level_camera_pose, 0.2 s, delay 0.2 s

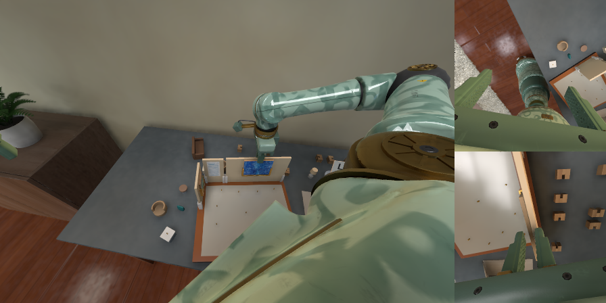R 118 458 373, 2 100 0, -2 1 100, 16. L -371 178 120, 0 100 0, 76 0 65, 110. Base. Head -41 49. Camera 649, 0 75 66, 100 0 0
R530614343502600500498501600016 L407544280500600500576500565110 B500500500 E500500

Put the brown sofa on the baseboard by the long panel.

R530613343502600500498500600016
